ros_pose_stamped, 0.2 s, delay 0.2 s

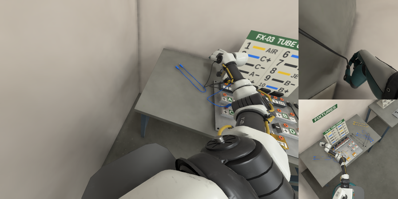R 490 -816 51, 23 -75 -62, 96 30 0, 2, tips 18 35 106, 18 59 108, 6 45 63, -10 43 56, -22 42 51. Base. Head -27 48. Camera 142 -42 486, 46 -30 -84, -45 -89 7
pose: {position: {x: 0.4904, y: -0.8156, z: 0.0512}, orientation: {x: 0.534, y: 0.724, z: -0.259, w: 0.353}}
gripper: {position: 0.0021}
thumb: {thumb_x: 0.0176, thumb_y: 0.0349, thumb_z: 0.1055}
index: {index_x: 0.0182, index_y: 0.0587, index_z: 0.1078}
middle: {middle_x: 0.0062, middle_y: 0.0453, middle_z: 0.0625}
ring: {ring_x: -0.0100, ring_y: 0.0427, ring_z: 0.0559}
little: {little_x: -0.0218, little_y: 0.0417, little_z: 0.0509}
base: {forward: 0.0000, left: 0.0000, turn_left: 0.000}
head: {pan: -0.469, tilt: 0.838}

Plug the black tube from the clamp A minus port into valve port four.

pose: {position: {x: 0.4932, y: -0.7964, z: 0.1568}, orientation: {x: 0.566, y: 0.699, z: -0.275, w: 0.340}}
gripper: {position: 0.0000}
thumb: {thumb_x: 0.0178, thumb_y: 0.0404, thumb_z: 0.1028}
index: {index_x: 0.0193, index_y: 0.0519, index_z: 0.1040}
middle: {middle_x: 0.0062, middle_y: 0.0446, middle_z: 0.0625}
ring: {ring_x: -0.0101, ring_y: 0.0430, ring_z: 0.0557}
little: {little_x: -0.0213, little_y: 0.0411, little_z: 0.0509}
base: {forward: 0.0001, left: -0.0001, turn_left: 0.000}
